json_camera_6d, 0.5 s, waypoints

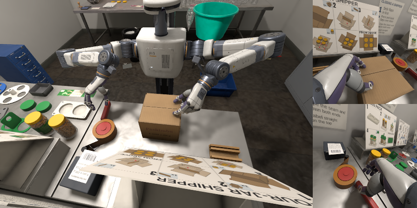R -275 7 675, 12 87 49, -86 33 -39, 45, tips 15 16 124, 21 77 125, 4 77 125, -12 77 122, -28 79 109. L 85 13 604, -67 41 63, 15 -75 64, 31, tips 19 -15 124, 16 -79 125, 6 -44 71, -10 -41 63, -22 -39 57. Base. Camera 635, -5 -64 -76
{"right": {"position": [-0.275, 0.007, 0.675], "rotation": [0.500, 0.371, -0.782, -0.858, 0.334, -0.391], "gripper": 0.045, "thumb": [0.015, 0.016, 0.124], "index": [0.021, 0.077, 0.125], "middle": [0.004, 0.077, 0.125], "ring": [-0.012, 0.077, 0.122], "little": [-0.028, 0.079, 0.109]}, "left": {"position": [0.085, 0.013, 0.604], "rotation": [-0.731, -0.523, -0.437, 0.150, -0.749, 0.645], "gripper": 0.031, "thumb": [0.019, -0.015, 0.124], "index": [0.016, -0.079, 0.125], "middle": [0.006, -0.044, 0.071], "ring": [-0.010, -0.041, 0.063], "little": [-0.022, -0.039, 0.057]}, "base": [0.000, 0.000, 0.000]}

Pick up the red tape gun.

{"right": {"position": [-0.281, 0.020, 0.692], "rotation": [0.220, 0.628, -0.746, -0.974, 0.187, -0.129], "gripper": 0.045, "thumb": [0.015, 0.017, 0.124], "index": [0.021, 0.077, 0.125], "middle": [0.004, 0.077, 0.125], "ring": [-0.012, 0.077, 0.121], "little": [-0.027, 0.079, 0.109]}, "left": {"position": [0.086, 0.016, 0.606], "rotation": [-0.735, -0.518, -0.437, 0.150, -0.753, 0.641], "gripper": 0.037, "thumb": [0.015, -0.011, 0.124], "index": [0.015, -0.083, 0.125], "middle": [0.006, -0.043, 0.073], "ring": [-0.010, -0.041, 0.064], "little": [-0.021, -0.039, 0.059]}, "base": [0.000, 0.000, 0.000]}
